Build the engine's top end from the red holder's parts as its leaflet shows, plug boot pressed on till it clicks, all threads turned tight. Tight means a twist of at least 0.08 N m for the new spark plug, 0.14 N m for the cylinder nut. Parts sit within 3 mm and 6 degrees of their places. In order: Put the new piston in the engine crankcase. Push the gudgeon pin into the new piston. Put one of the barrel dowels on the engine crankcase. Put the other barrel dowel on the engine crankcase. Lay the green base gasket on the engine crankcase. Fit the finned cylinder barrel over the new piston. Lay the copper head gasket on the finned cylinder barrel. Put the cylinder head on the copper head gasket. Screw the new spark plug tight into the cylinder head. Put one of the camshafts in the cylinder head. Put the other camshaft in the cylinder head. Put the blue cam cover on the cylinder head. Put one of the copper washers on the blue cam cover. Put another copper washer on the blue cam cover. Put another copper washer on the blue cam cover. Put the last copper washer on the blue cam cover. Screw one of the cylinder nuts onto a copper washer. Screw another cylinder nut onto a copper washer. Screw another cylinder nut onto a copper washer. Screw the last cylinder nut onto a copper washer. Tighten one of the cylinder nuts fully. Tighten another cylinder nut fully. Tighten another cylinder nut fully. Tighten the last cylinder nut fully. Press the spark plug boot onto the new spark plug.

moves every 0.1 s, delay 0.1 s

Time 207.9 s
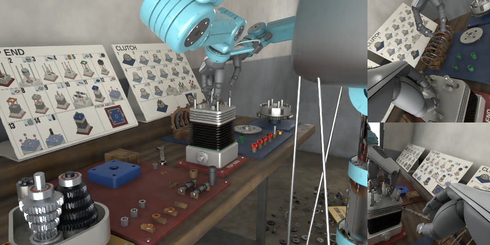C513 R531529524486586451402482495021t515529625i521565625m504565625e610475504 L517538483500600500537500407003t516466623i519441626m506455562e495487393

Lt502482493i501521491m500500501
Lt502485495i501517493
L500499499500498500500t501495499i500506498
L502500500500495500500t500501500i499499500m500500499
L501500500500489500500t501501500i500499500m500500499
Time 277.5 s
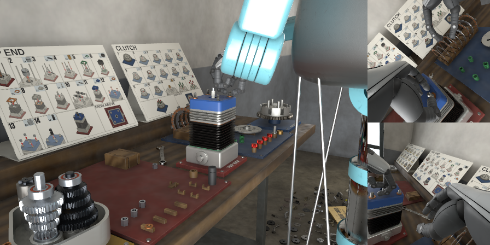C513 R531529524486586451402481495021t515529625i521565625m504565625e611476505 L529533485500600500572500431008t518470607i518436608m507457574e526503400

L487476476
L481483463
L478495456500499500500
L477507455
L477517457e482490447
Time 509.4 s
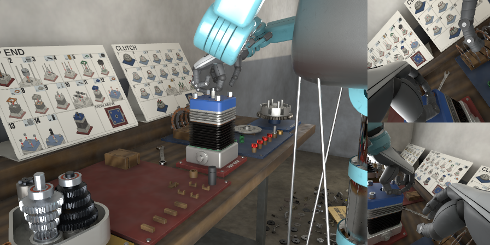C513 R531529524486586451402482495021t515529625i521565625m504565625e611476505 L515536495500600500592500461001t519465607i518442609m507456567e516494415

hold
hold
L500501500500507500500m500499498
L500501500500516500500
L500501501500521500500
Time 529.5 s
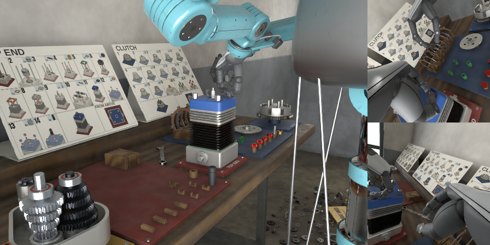C513 R531529524486586451402481495021t515529625i521565625m504565625e611476505 L529536485500600501545500411002t519465607i518442609m507455563e495484404

L500501501500522500500
L500501501500522500500
L500501501500522500500
L500501501500520500500
L500501501500513500500
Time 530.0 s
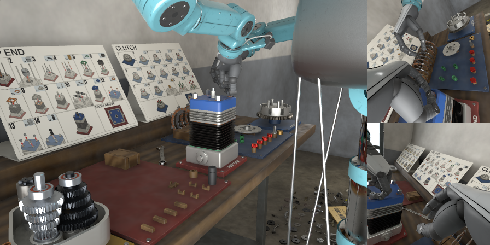C513 R531529524486586451402481495021t515529625i521565625m504565625e611476505 L529536485501600501507501400002t519465607i518442609m507455563e487477402

hold
L501501500
hold
L501501500500502500500
L501501500500510500500
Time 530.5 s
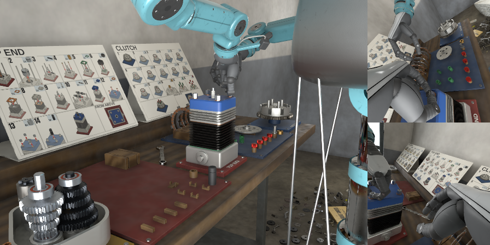C513 R531529524486586451402482495021t515529625i521565625m504565625e611476505 L529536486500600501499501400002t520465607i518442609m507455563e486476401

L501501501500517500500
L501501501500513500500
L501501500
hold
hold
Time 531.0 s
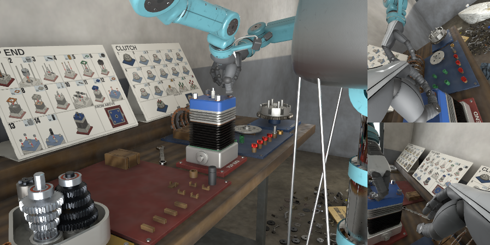C513 R531529524486586451402481495021t515529625i521565625m504565625e611476505 L528536486501600501483501401002t521465607i518442609m507455563e484473402

L500500500500500500500t500474480i507527477
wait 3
Lt500477484i506524481
Lt499489494i502512493
Lt500501500i500500501
Li500499500
Lt500502500i500498500
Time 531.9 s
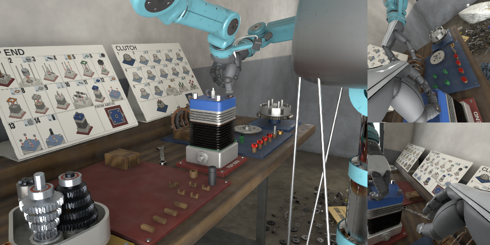C513 R531529524486586451402481495021t515529625i521565625m504565625e611476505 L529536486501600501483501401004t521467607i518441610m507455563e484473402

Lt500503500i500497500
Lt500505501i500495499m500500501
Lt498509501i499490499m500501505
Lt497507499m500500506
Li499495499m500500506
Lt498501499m499500506
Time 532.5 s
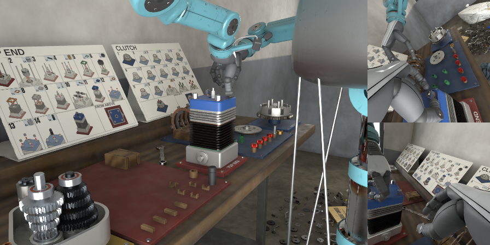C513 R531529524486586451402481495021t515529625i521565625m504565625e611476505 L528536486501600501483501401017t519475607i517431608m507456568e484473402

Lm499501505
hold
Lm500500502
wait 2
L500499500
L500491498
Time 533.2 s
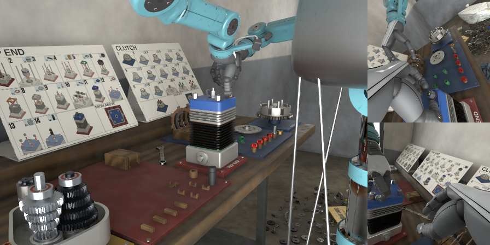C513 R531529524486586451402481495021t515529625i521565625m504565625e611476505 L528536486501600501483501401017t517476607i517431608m506456574e484473402

L499481494499499500500
L494477482499495500500
L489479467500491500500
L485488456500488500500
L483498451500486500500
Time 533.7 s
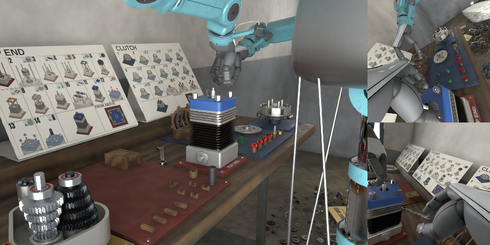C513 R531529524486586451402481495021t515529625i521565625m504565625e611476505 L525526476500600501492501400017t517476607i517430608m506456574e479468390

L482509450499486500500
L483517452499487500500
L484524455500487500500
L486531460500487500500e505495468
L490540471500487500500
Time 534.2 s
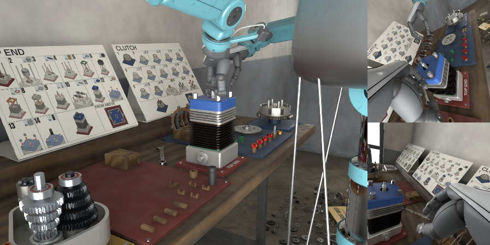C513 R531529524486586451402481495021t515529625i521565625m504565625e611476505 L516534450500600501518501402017t517476607i517430608m506456574e480465366

L494548483499487500500
L498550493499487500500
L499548498500488501500
L500540499500491501500
L501530500500493500500
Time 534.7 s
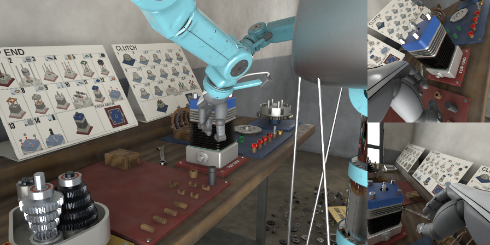C513 R531529524486586451402481495021t515529625i521565625m504565625e611476505 L514559443500600500540500408017t517476607i517430608m506456574e489478366

L500517500e506509505
L500506500
hold
hold
hold
L499513500
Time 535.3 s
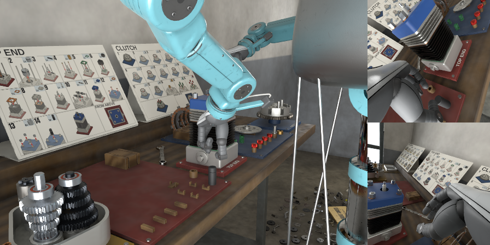C513 R531529524486586451402481495021t515529625i521565625m504565625e611476505 L514565443500600500544500410017t517476607i517430608m506456574e490480367

L499525500
L499527500
L500522500
L500512500
hold
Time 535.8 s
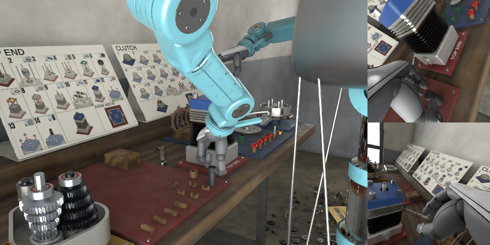C513 R531529524486586451402481495021t515529625i521565625m504565625e611476505 L514576443500600500544500410017t517476607i517430608m506456574e495485369

L500500500
hold
Lt500497500i500503500
Lt500495500i501505500
hold
Li501505500
Lt500498500i500505500
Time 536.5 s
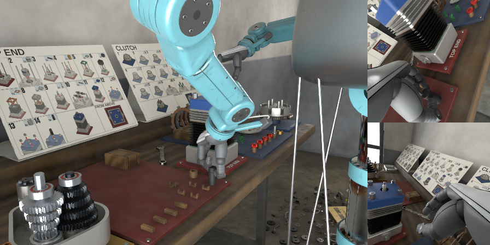C513 R531529524486586451402481495021t515529625i521565625m504565625e611476505 L514576443500600500544500410010t517471607i518435608m506456574e495485369

Li500505500
Lt500498500i500505500
Lt500501499i500501499
Lt501497498i501504498m500500499
Lt501493496i502507496m500500497
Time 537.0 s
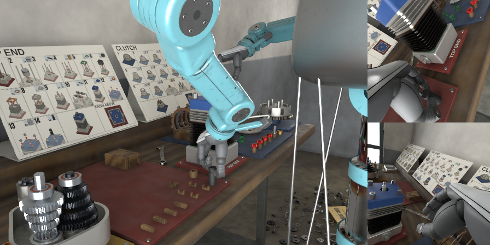C513 R531529524486586451402481495021t515529625i521565625m504565625e611476505 L514576443500600500544500410008t517471606i518439608m506456574e495485369

Lt501490496i502509495
Lm500500497
Lt500490496i501511495m500500497
Lm500500497
Lm500500497
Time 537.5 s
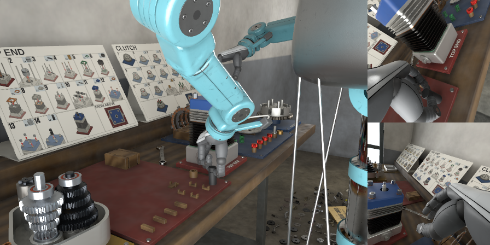C513 R531529524486586451402481495021t515529625i521565625m504565625e611476505 L514576443500600500544500410006t518469607i518439608m506456569e495485369

L500498500500499500500t500494497i501508496m500500497
L500488500500498500500t500496498i501506497m500500497
L500475500500497500500m500500497e490489497
L499462503500495500500m500500497
L500454507500492500500m500499498
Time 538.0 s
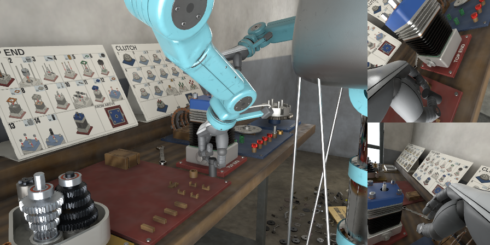C513 R531529524486586451402481495021t515529625i521565625m504565625e611476505 L514566444500600501548500413006t518469607i518439608m506456564e492482368

L501451513500490500500t500495497i501507496m500499498
L502450519500490500500t500494497i502508496
L502451524499490500500t500493496i502509495e495500520
L502453527499490500500t500492496i502510495e497504527
L502454529500490500500t501491495i502511494e499506532
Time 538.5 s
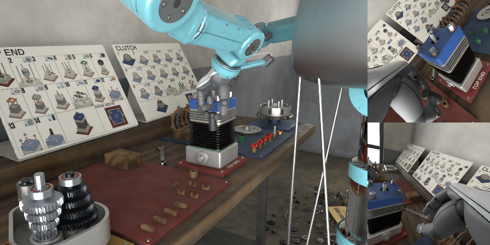C513 R531529524486586451402481495021t515529625i521565625m504565625e611476505 L514540454500600500564500423006t518469607i518439608m506455563e489480375

L503454529500490500500t500490495
L503455530500490500500
L503460533500490500500
L503475538500489500500
L503492540499489501500
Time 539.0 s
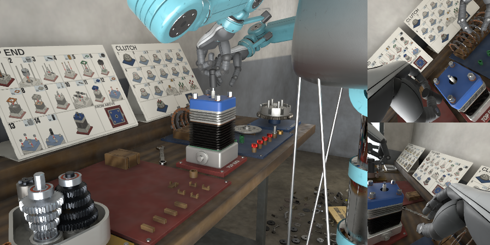C513 R531529524486586451402482495021t515529625i521565625m504565625e611476505 L516519472501600501577500437006t518468607i519439608m506455563e493484397

L503505534500491501500e516504535
L502511525501494500500
L500509513
L500504504500499500500
L500500500
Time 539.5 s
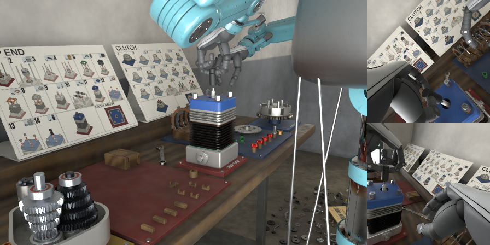C513 R531529524486586451402482495021t515529625i521565625m504565625e611476505 L517522483500600500583500445006t518468607i519439608m506455563e498486408

hold
hold
L501502499500500501500
L501505499499500503500
L501506500
L500505500
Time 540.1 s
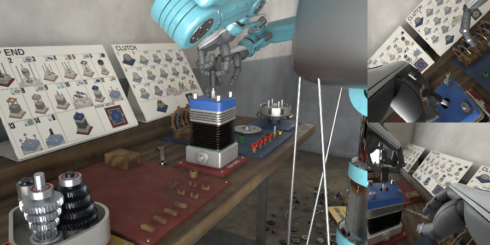C513 R531529524486586451402481495021t515529625i521565625m504565625e611476505 L517523483498600499583501445006t518468607i519439608m506455563e499486409

L500505500
L500505500
L500505500
L500505500
L500505500
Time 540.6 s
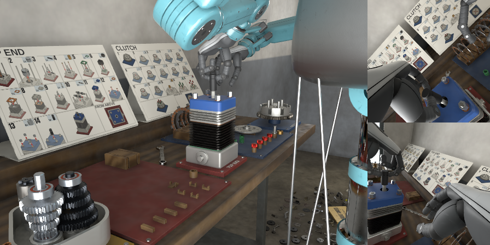C513 R531529524486586451402481495021t515529625i521565625m504565625e611476505 L517526483498600499583501445006t518468607i519439608m506455563e500487408

L500505500
L500506500
L500506500
L500505500
L500505500
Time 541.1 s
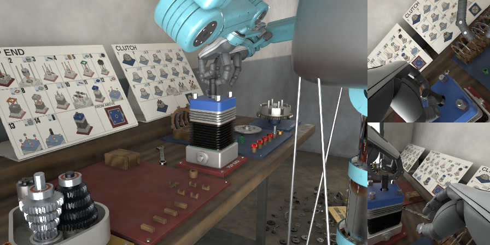C513 R531529524486586451402481495021t515529625i521565625m504565625e611476505 L517529483498600499583502445006t518468607i519439608m506455563e500488407

L500505500t501491495i501512493
L500505500
L500503500
Lt501492496i502510494
Lt500496498i501507496
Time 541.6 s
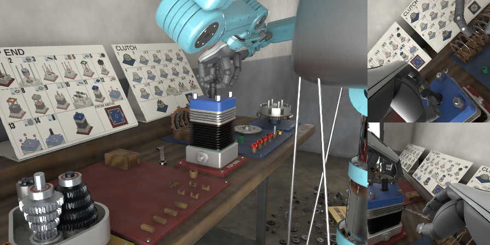C513 R531529524486586451402481495021t515529625i521565625m504565625e611476505 L517531483498600499583501445006t518468607i518439608m506455563e501488407

Lt500497498i501506497
Lt500495497i502507496
Lt500491496i502511494m500500501
L500500500t501487493i503514491
L500501500t501486493i503515491
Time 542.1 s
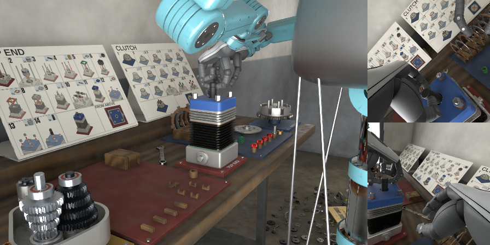C513 R531529524486586451402481495021t515529625i521565625m504565625e611476505 L517531483498600499583501445006t519469607i518440608m506455563e501488407

L500502500t501485493i503516491
L500503500t501487494i503515492m500500499
L500505500t501485493i504516491
L500507500t501482490i503519488
L500510499t502480489i505521486
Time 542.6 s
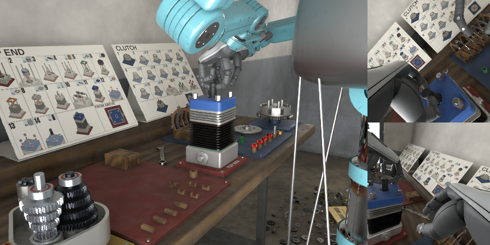C513 R531529524486586451402481495021t515529625i521565625m504565625e611476505 L517531483498600500583502445006t518468607i518439608m506455563e501488407

L500512499t502477487i505523484
L500513499t502474484i505525482
L500514499t503472482i506527480
L500515499
hold
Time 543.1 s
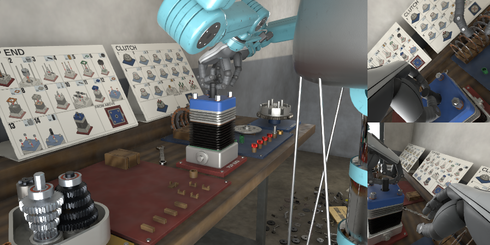C513 R531529524486586451402481495021t515529625i521565625m504565625e611476505 L517532483497600501583503445006t518468606i518439608m506455562e501489406

hold
L499509500t501485493i503516492
L499505500t501500500i500501500
L499501499t500501500i500499500
L499498499499500500500t500502500i500498500e497497502
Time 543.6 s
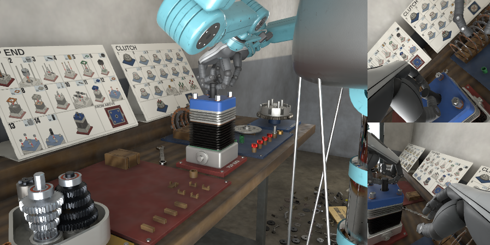C513 R531529524486586451402481495021t515529625i521565625m504565625e611476505 L517531483498600499583502445007t518469606i518439608m506455562e501489406

L500496500t500503500i500498500
L500494500t500503501i500497500
L500487500t499507500i499493500m500501504
L500479499t499505500m500501506
L501470497t499503499m500499507
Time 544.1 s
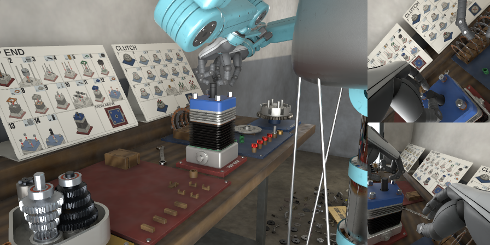C513 R531529524486586451402481495021t515529625i521565625m504565625e611476505 L517526483498600499583501445017t518476607i517432608m506456566e499487408

L502466493m500500506
L503472488m500500506
L505480484i500500499m500501504e494495498
L506483484e486486502
L507483482m500500501e468461511
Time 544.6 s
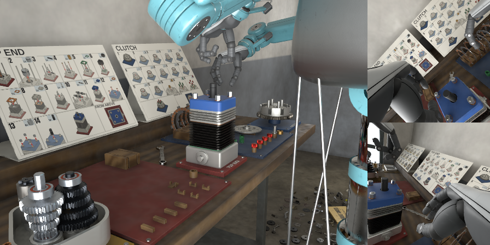C513 R531529524486586451402481495021t515529625i521565625m504565625e611476505 L519512476498600500583502445018t517476606i517431608m506456573e495483409

L507483477e459443516
L506483473e467443515
L505486476e479455511
L504490483e489470507
L503495492e495485504
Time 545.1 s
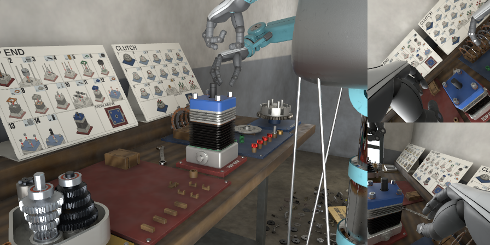C513 R531529524486586451402482495021t515529625i521565625m504565625e611476505 L522504464497600500583502445018t517476606i517431607m506456574e481458415

hold
hold
hold
hold
hold
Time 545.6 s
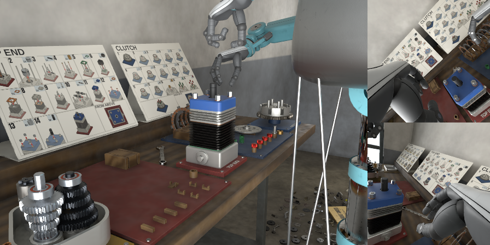C513 R531529524486586451402481495021t515529625i521565625m504565625e611476505 L523503464498600499583501445018t517476606i517431607m506456574e481457416

hold
hold
hold
hold
hold
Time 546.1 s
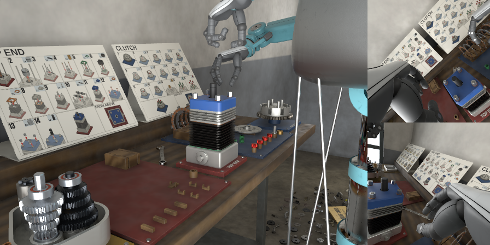C513 R531529524486586451402481495021t515529625i521565625m504565625e611476505 L523503464498600499583501445018t517476606i517431607m506456574e481457416

done
